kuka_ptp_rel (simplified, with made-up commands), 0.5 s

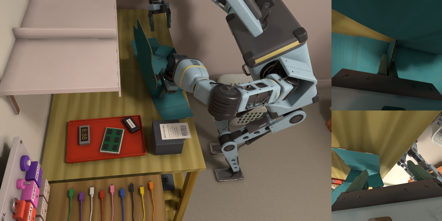R joints 141 60 -99 91 -55 89 -97, 520 -308 113, -13 44 -89, -80 -57 -17, 110. L joints 139 32 -106 108 -96 70 -87, 547 106 18, 27 -7 -96, 24 -96 14, 3. Torso joints 280. Base. Camera 690 1017 936, -13 -66 -74, -99 9 9

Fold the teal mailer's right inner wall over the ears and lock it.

R: PTP_REL {A1 -4.67, A2 1.09, A3 -5.44, A4 -1.22, A5 4.75, A6 -8.94, A7 5.06}
L: PTP_REL {A1 -0.13, A2 1.70, A3 0.48, A4 1.41, A5 -0.87, A6 -1.74, A7 0.07}
L: GRIP(0.0)
SET_torso({t1 -2.9})
